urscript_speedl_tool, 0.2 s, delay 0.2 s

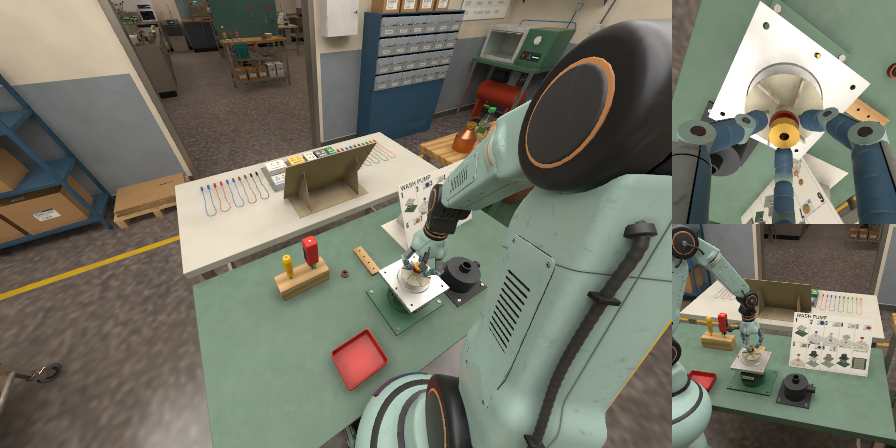R 251 572 378, 1 100 0, -52 0 85, 35, tips 0 -25 146, 22 13 146, -23 13 146. Base. Camera 790, 0 72 69, 100 0 0

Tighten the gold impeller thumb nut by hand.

speedl(in_tool([0.000, 0.000, 0.000, -0.02, 0.00, -2.21]), a=5)
rq_move(193)
set_thumb([0.000, 0.000, 0.000])
set_index([0.000, 0.000, 0.000])
set_middle([0.000, 0.000, 0.000])
set_base([0.000, 0.000, 0.00])
